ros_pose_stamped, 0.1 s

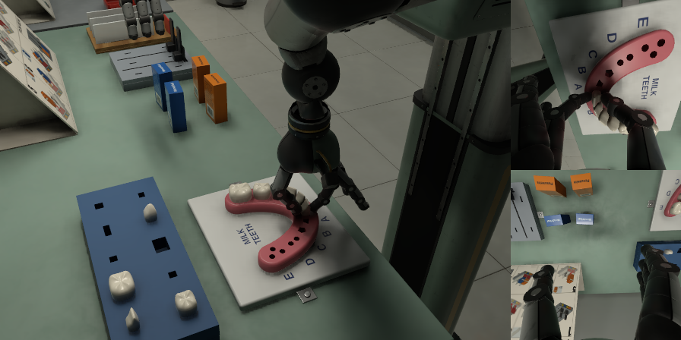R 442 -301 271, 0 0 -100, 0 100 0, 126, tips 0 -75 145, 23 74 147, 0 74 147, -23 74 147. L 291 65 55, -4 1 -100, 97 -25 -4, 12, tips 0 16 145, 23 -88 140, 0 -13 147, -23 -78 145. Base. Camera 633 580 599, -35 -71 -61, -90 44 0
right_pose: {position: {x: 0.4421, y: -0.3008, z: 0.2708}, orientation: {x: 0.000, y: -1.000, z: -0.001, w: 0.001}}
right_gripper: {position: 0.1261}
right_thumb: {thumb_x: 0.0000, thumb_y: -0.0753, thumb_z: 0.1451}
right_index: {index_x: 0.0230, index_y: 0.0737, index_z: 0.1467}
right_middle: {middle_x: 0.0000, middle_y: 0.0737, middle_z: 0.1467}
right_ring: {ring_x: -0.0230, ring_y: 0.0737, ring_z: 0.1467}
left_pose: {position: {x: 0.2908, y: 0.0651, z: 0.0552}, orientation: {x: -0.789, y: -0.614, z: 0.014, w: 0.015}}
left_gripper: {position: 0.0116}
left_thumb: {thumb_x: 0.0000, thumb_y: 0.0163, thumb_z: 0.1447}
left_index: {index_x: 0.0230, index_y: -0.0884, index_z: 0.1402}
left_middle: {middle_x: 0.0000, middle_y: -0.0130, middle_z: 0.1468}
left_ring: {ring_x: -0.0230, ring_y: -0.0782, ring_z: 0.1452}
base: {forward: 0.0000, left: 0.0000, turn_left: 0.000}

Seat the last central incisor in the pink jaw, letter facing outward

right_pose: {position: {x: 0.4419, y: -0.3009, z: 0.2709}, orientation: {x: 0.000, y: -1.000, z: 0.000, w: 0.001}}
right_index: {index_x: 0.0230, index_y: 0.0736, index_z: 0.1468}
left_pose: {position: {x: 0.2900, y: 0.0651, z: 0.0596}, orientation: {x: -0.789, y: -0.614, z: 0.014, w: 0.015}}
left_gripper: {position: 0.0160}
left_thumb: {thumb_x: 0.0000, thumb_y: 0.0193, thumb_z: 0.1447}
left_index: {index_x: 0.0230, index_y: -0.0893, index_z: 0.1402}
left_middle: {middle_x: 0.0000, middle_y: -0.0160, middle_z: 0.1468}
left_ring: {ring_x: -0.0230, ring_y: -0.0778, ring_z: 0.1454}
base: {forward: 0.0002, left: -0.0001, turn_left: 0.000}
